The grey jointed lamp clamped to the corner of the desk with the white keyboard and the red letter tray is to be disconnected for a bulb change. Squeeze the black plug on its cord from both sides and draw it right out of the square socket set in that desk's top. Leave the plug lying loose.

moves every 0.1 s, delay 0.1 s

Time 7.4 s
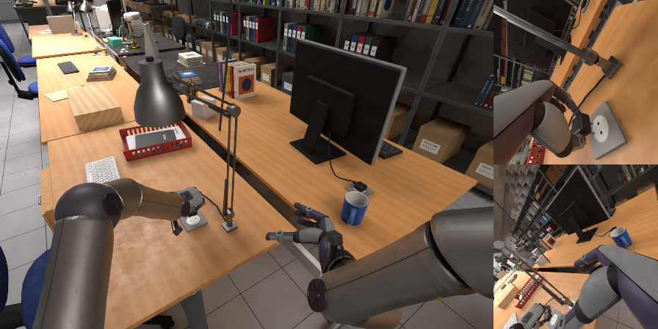C535 R524616357423528558562512577106t516488636i528615637m505616638r482616634 L450670424479586546424515437007t512472636i524428638m505469581r489472571

hold
L500498500
hold
L500500500
hold
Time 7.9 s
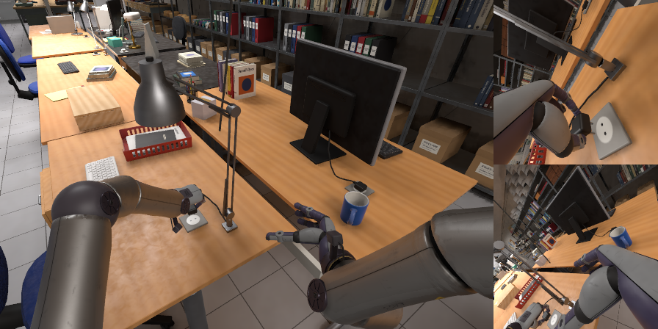C535 R524616357423528558562512577106t516488636i528615637m505616638r482616634 L450668424479586546424515437007t513472636i524428638m506469579r489472571

hold
Lt509468489
L497499496
L491497489
L485497481499500499500
L480498474498500498500
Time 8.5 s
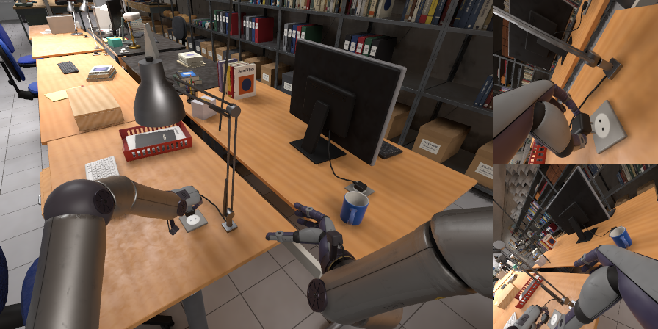C535 R524616357423528557562512577106t516488636i528615637m505616638r482616634 L447667421479586546424515437007t514472636i524428638m505469579r489472571

L478502471498500498500
L478509472498500499500t509468488i497533485
L483515478498500499500
L488518486498500499500
L494517493t504483496i498518494
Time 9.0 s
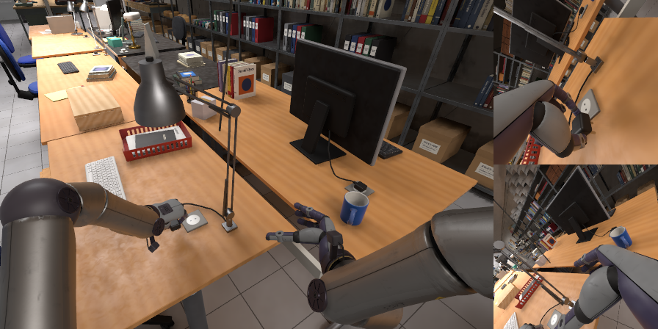C535 R524616357423528557562512577106t516488636i528615637m506616638r482616634 L437672407481589542424515436007t515472636i524427638m506469579r489472571

L497513497t499500500i500501500
L500506499t499501500i500499500
L500502500t500501500i500498500
Lt500501500i500498500
Lt501502500i500498500
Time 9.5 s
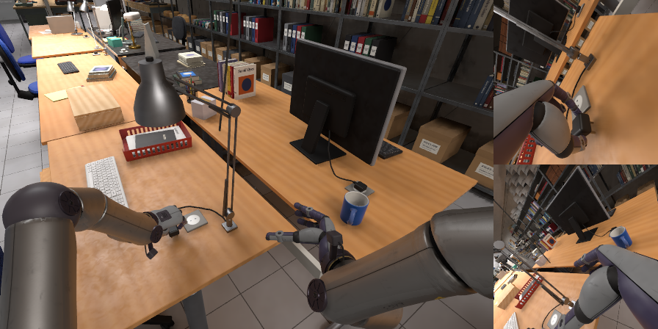C535 R524616357423528558562512577106t516488636i528615637m505616638r482616634 L436676406481589542424514436011t514475637i525425638m505469579r489472571

Lt502508500i501492500m500499508r500500507
Lt502512500i501486500m500498510r500499510
Lt502515500i502483500m500496512r500499510
Lt501516500i502483500m500497510r500498510
L500497499t501517500i502483500m500498509r500498508
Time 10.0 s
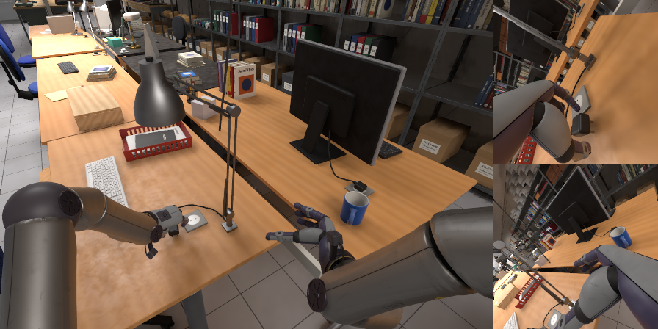C535 R524616357423528558562512577106t516488636i528615637m506616638r482616634 L436676406481589542424514436035t516489637i526408638m505466591r489471581

L500491498t501516500i502483500m500499506
L498483495t500515499i501486499m500499503
L496475491t500510499r500500501
L493468484
L489462477
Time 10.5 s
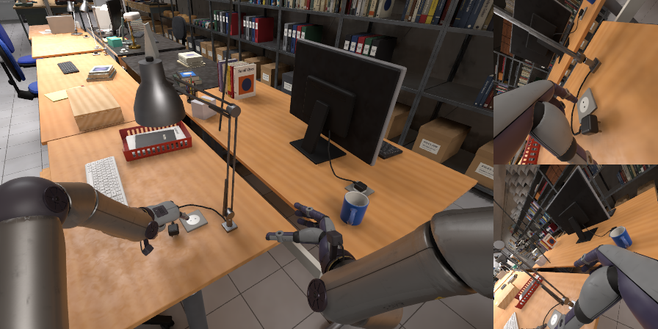C535 R524616357423528557562512577106t516488636i528615637m505616638r482616634 L434665402481589542424514436070t516512636i528387638m506464598r489470588

L486462472i500499500
L486467470
L488473472
L490480478
L493488486
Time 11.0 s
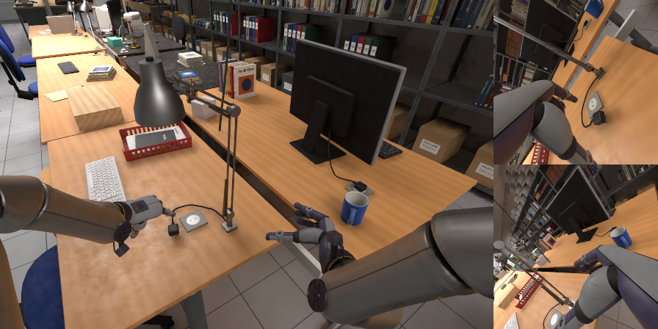C535 R524616357423528557562512577106t516488636i528615637m505616638r482616634 L428649388481589542424514436071t516512636i528386637m506464598r489470588

L497495493
hold
L500500500
hold
hold
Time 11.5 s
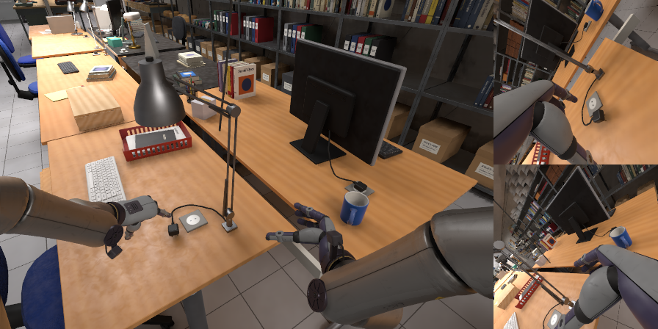C535 R524616357423528558562512577106t516488636i528615637m506616638r482616634 L427647386481589542424514436071t516512636i528386637m506464598r489470588

hold
hold
hold
hold
hold
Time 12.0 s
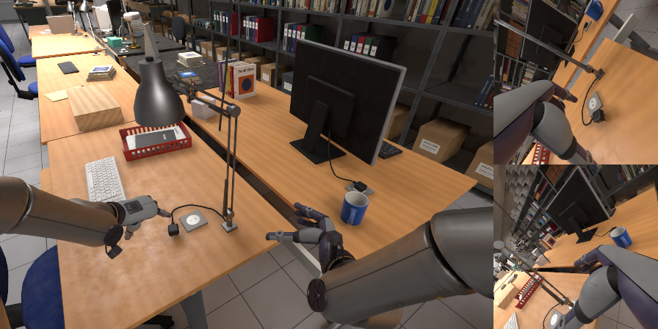C535 R524616357423528558562512577106t516488636i528615637m505616638r482616634 L427647386481589542424514436071t516512636i528386637m505464598r489470588

done
